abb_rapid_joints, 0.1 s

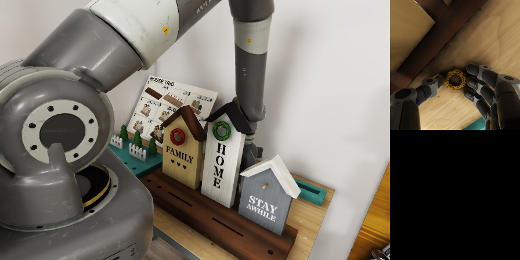R joints -2 46 12 108 -26 32 -38, 566 109 23, 0 1 -100, 56 83 1, 47, tips 0 -36 175, 30 31 177, 0 35 178, -30 31 177. Torso joints 801. Base. Camera 22 -314 492, 59 71 -38, 79 -61 8
MoveAbsJ [-2.5,45.9,11.6,107.6,-25.6,32.4,-38.5], vmax, fine, tool0;
g_MoveTo 47.4;
Set_thumb [0.0,-35.6,175.1];
Set_index [30.3,31.2,177.2];
Set_middle [0.0,35.1,177.6];
Set_ring [-30.3,31.1,177.2];
Set_torso [800.8];
Set_base [0.0,0.0,0.0];

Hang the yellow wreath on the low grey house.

MoveAbsJ [-1.9,45.4,12.0,108.1,-25.4,32.2,-38.8], vmax, fine, tool0;
g_MoveTo 32.5;
Set_thumb [0.0,-29.0,173.7];
Set_index [30.3,31.0,177.1];
Set_middle [0.0,29.8,176.6];
Set_ring [-30.3,30.9,177.1];
Set_base [0.2,0.0,0.0];
